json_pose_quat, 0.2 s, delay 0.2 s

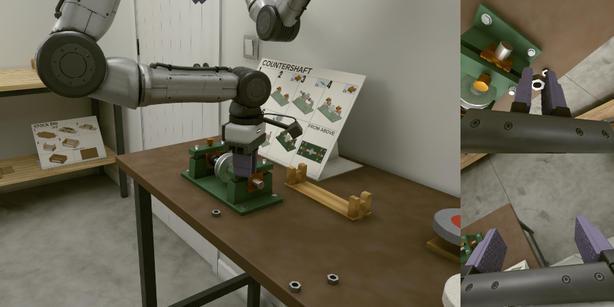R 593 -162 454, 25 72 -64, 94 -34 -1, 94. L -19 97 111, 0 0 -100, -48 88 0, 16. Base. Camera -651 594 437, 76 -55 -34, -58 -81 2
{"right": {"position": [0.593, -0.162, 0.454], "rotation": [0.247, -0.742, -0.520, -0.343], "gripper": 0.094}, "left": {"position": [-0.019, 0.097, 0.111], "rotation": [0.002, 0.250, -0.968, 0.001], "gripper": 0.016}, "base": [0.000, 0.000, 0.000]}

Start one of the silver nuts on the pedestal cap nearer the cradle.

{"right": {"position": [0.593, -0.162, 0.455]}, "left": {"position": [0.014, 0.088, 0.136], "rotation": [0.001, 0.513, -0.859, 0.000], "gripper": 0.000}}
